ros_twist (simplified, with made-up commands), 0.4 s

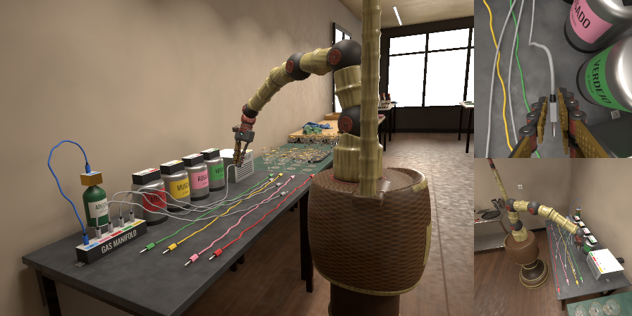R 654 -243 905, 18 28 -94, 97 -18 13, 16. Base. Camera -140 1105 1265, 50 -84 -21, -87 -50 -6

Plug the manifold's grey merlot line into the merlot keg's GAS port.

twist: {linear: {x: 0.049, y: 0.258, z: 0.116}, angular: {x: 0.59, y: -0.28, z: -0.26}}
gripper: {position: 0.000}
cmd_vel: {linear: {x: 0.000, y: 0.000}, angular: {z: 0.000}}
